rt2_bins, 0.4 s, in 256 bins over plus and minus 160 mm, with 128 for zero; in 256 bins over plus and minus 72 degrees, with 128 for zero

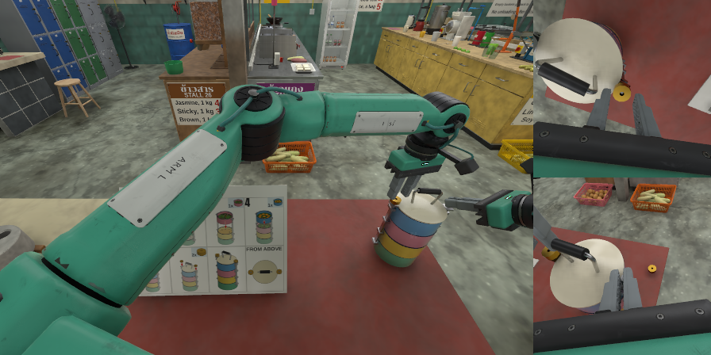R 675 -287 229, 58 58 -57, 70 -71 0, 5. L 647 -154 247, -1 1 -100, -54 84 1, 30. Base. Camera 136 25 644, 73 25 -63, 32 -95 0

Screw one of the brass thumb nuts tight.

0 128 128 128 128 128 128 255 128 128 128 128 127 209 185 128 128 128
